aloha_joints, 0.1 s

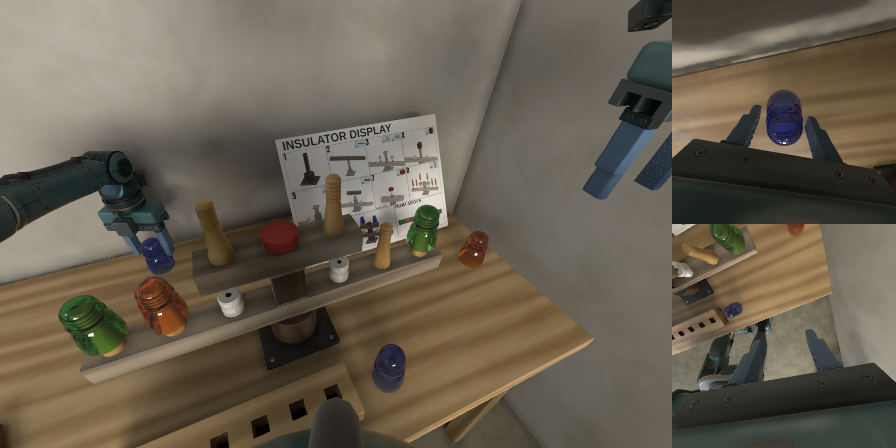R joints 139 62 -110 108 -61 106 32, 372 -298 377, 1 0 -100, 24 -97 0, 59. L joints 83 39 -100 41 98 -77 0, 591 419 58, -1 -1 -100, -3 -100 1, 62. Torso joints 357. Base. Head 0 40. Camera 114 0 534, 76 0 -64, 0 -100 0
[1.441, 0.682, -1.742, 0.713, 1.712, -1.337, -0.006, 0.56, 2.435, 1.079, -1.915, 1.889, -1.065, 1.846, 0.566, 0.54, 0.357, 0.000, 0.000, 0.000, 0.000, 0.700]

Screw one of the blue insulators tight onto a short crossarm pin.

[1.440, 0.682, -1.741, 0.713, 1.712, -1.337, 0.002, 0.20, 2.434, 1.079, -1.915, 1.889, -1.065, 1.846, 0.566, 0.54, 0.357, 0.000, 0.000, 0.000, 0.003, 0.702]
